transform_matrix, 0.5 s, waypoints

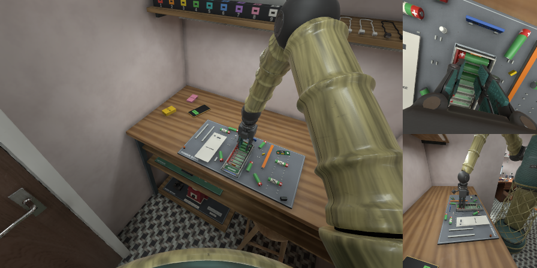R 808 -287 54, 5 -4 -100, -57 -82 0, 31. Base. Camera 133 -7 796, 72 -5 -69, -7 -100 0
matrix: 0.822 -0.567 0.050 0.808 -0.566 -0.824 -0.039 -0.287 0.063 0.004 -0.998 0.054; gripper: 0.031
base: 0.000 0.000 0.000

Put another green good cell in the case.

matrix: 0.966 -0.252 0.052 0.811 -0.252 -0.968 -0.017 -0.319 0.054 0.004 -0.999 0.089
